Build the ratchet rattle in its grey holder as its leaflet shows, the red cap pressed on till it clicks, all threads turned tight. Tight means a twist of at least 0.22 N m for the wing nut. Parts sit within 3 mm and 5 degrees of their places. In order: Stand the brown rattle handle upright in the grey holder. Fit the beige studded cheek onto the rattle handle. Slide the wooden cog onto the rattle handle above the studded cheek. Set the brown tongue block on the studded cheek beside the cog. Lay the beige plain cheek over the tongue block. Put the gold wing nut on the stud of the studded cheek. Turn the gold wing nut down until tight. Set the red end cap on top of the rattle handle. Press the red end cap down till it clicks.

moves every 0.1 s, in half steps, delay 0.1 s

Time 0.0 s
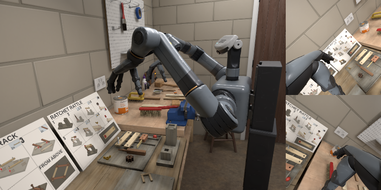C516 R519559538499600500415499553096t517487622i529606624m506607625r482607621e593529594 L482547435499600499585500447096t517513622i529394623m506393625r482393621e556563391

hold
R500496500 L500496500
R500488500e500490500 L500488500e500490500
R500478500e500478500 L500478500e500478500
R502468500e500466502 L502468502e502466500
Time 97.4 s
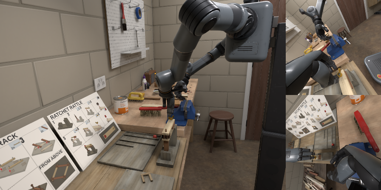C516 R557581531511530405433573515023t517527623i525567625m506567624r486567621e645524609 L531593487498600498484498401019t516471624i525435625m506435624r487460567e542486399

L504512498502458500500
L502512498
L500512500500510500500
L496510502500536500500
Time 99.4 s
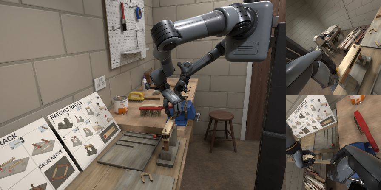C516 R557581531511530405433573515023t517527623i525567625m506567624r486567621e645523609 L532597486499600499448500585012t517467622i525437624m506439623r487460564e520499438

L499500494498622500500t500499500m500500501r500500497
L499502494498622500500t499502501i500502500m500499501
L500500496500602500500t499503501i500501500m500498501r500500497
L502500498500556502500i500500501r500499498
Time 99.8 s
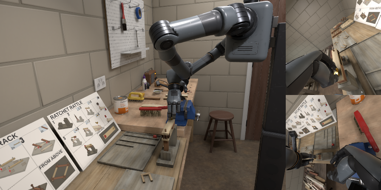C516 R557581531511530405433573515023t517527623i525567625m506567624r486567621e645523609 L532597486499600499529502596013t517468623i525438624m506439624r487460561e519497443

L502500500500518502500t499502500i500499500r500499500
Lr500500502
Lm500499501r500500503
L500498500502482500500t499501500
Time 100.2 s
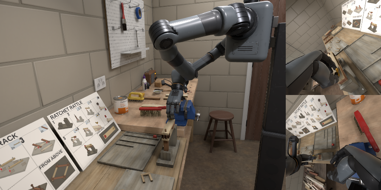C516 R557581531511530405433573515023t517527623i525567625m506567624r486567621e645523609 L532597486498600499537502593016t517470623i525437624m506438624r487459562e519497443

L500490502502436502500r500500502
L500482502502398502500i500498500m500498500r500500502
L500480504502382502500t500501501r500501504e504494476
L500482504502378500500e505488467
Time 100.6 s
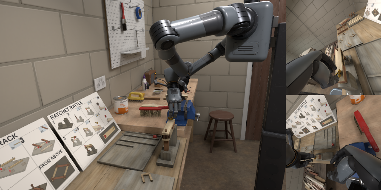C516 R557581531511530405433573515023t517527623i525567625m506567624r486567621e645523609 L532594486497600499475500597018t516471623i525436624m506436625r487459565e520497440

L501490506502378500500e508488457
L498496504502380500500e513492447
L498498504502378500500
L498500502502378500500
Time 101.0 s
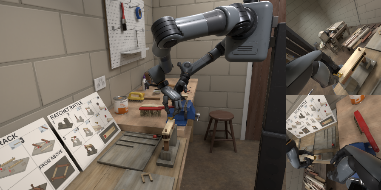C516 R557581531511530405433573515023t517527623i525567625m506567624r486567621e645524609 L532593487498600499409498542020t516471624i525435624m506435625r487460567e522495429

L496500500502378502500e530478427
L496500500502378502500
L496500498502378502500e540464428
L498500498502384502500
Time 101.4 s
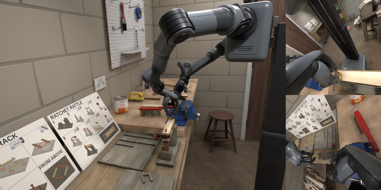C516 R557581531511530405433573515023t517527623i525567625m506567624r486567621e645523609 L531593487498600498411497455020t516471624i525435624m506435625r487460567e529489414

L498498498504398502500
L500500496504416500500
L500500498502434500500
L498500498502446502500
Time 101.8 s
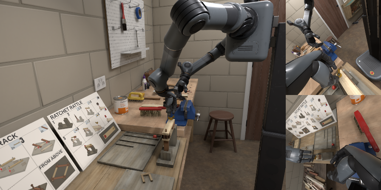C516 R557581531511530405433573515023t517527623i525567625m506567624r486567621e645523609 L531593487498600498455497411020t516471624i525435624m506435625r487460567e536484405

L498500498502450502500
L502504500502454500500
L506508499502458500500
L504510500502462500500
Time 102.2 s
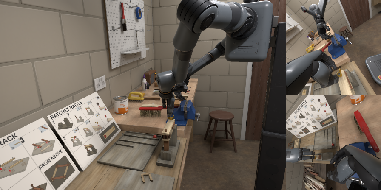C516 R557581531511530405433573515023t517527623i525567625m506567624r486567621e645523609 L531594487498600498488498401020t516471624i525435624m506435625r487460567e541485400

L504510498502464500500
L500510498502488500500
L498510500500518502500e483496512
Re500502500 L494508505500536502500e465480531
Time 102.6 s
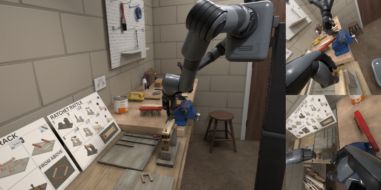C516 R557581531511530405433573515023t517527623i525567625m506567624r486567621e645523609 L531596486498600499496499400020t516471624i525435624m506435625r487460567e543488398

Re502502500 L498510502500542500500e459474540
L498506502498542500500
L502502500498542500500
L504498500498544500500e485508515
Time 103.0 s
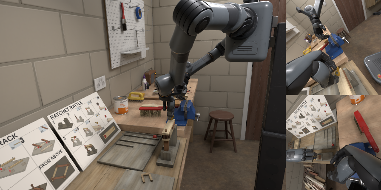C516 R557581531511530405433573515023t517527623i525567625m506567624r486567621e645524609 L531597487497600499466498406020t517471624i525435624m506435625r487460567e536484405

L504498500498548498500
L504500500498562498500
L500500502498580498500
L502500504498600498500e463534556
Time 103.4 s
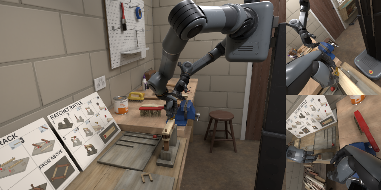C516 R557581531511530405433573515023t517527623i525567625m506567624r486567621e645524609 L532597487498600499427498431020t517472624i525435624m506435625r487460567e532489410

L502500504498614498500
L502500502498620498500e461534576
L504500500498620498500t500499499
L504500498498622500500e471522577
